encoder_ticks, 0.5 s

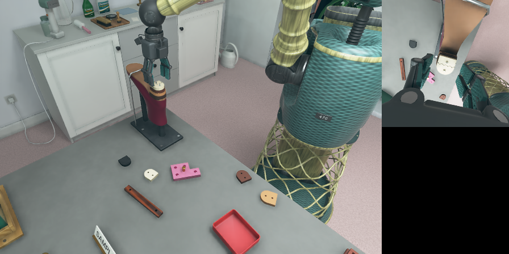R joints 157 -4 -56 111 24 -61 -136, 482 -610 309, 1 -1 -100, -94 34 -1, 64. Torso joints 481. Camera 1185 -94 804, -67 -35 -65, -47 88 1
3839,2003,1406,3313,2323,1356,500,64,481

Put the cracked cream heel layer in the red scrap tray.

3828,2014,1416,3329,2328,1387,496,64,482
